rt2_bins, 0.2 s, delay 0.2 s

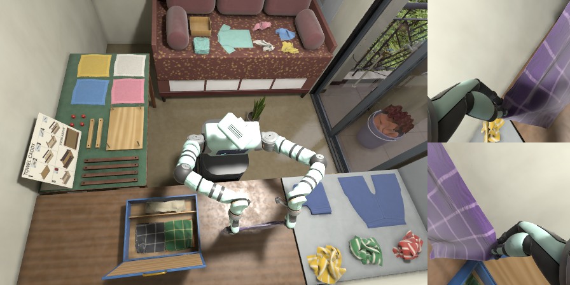R 581 -87 346, -4 -26 -97, 100 6 -6, 0, tips 14 41 104, 17 47 107, 3 36 105. L 583 210 345, -5 10 -99, -100 8 6, 0, tips 13 -34 105, 19 -40 105, 2 -39 106. Base. Camera 715 -296 1580, -44 13 -89, 10 99 9

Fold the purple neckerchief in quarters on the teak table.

0 113 128 112 128 139 128 255 128 128 128 128 128 128 128 128 128 114 128 112 128 139 128 255 128 128 128 128 128 128 128 128 128 128 128 128
